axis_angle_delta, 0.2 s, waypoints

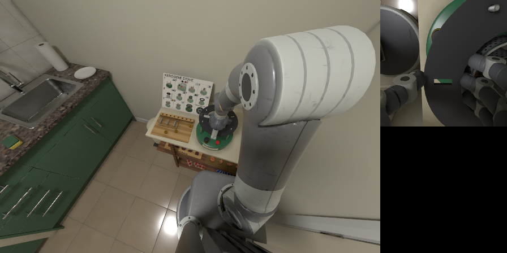R 436 115 1027, 5 -1 -100, 99 -9 5, 46, tips 0 -37 175, 30 40 178, 0 32 178, -30 39 178. Base. Camera 8 173 1709, 53 12 -84, 23 -97 0

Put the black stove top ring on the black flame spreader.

position: 0.0 0.0 0.1; gripper: 3.2; thumb: 0.0 0.7 -0.1; index: 0.0 -0.4 -0.1; middle: 0.0 -0.4 -0.1; ring: 0.0 -0.5 -0.1
base: 0.0 0.0 0.0
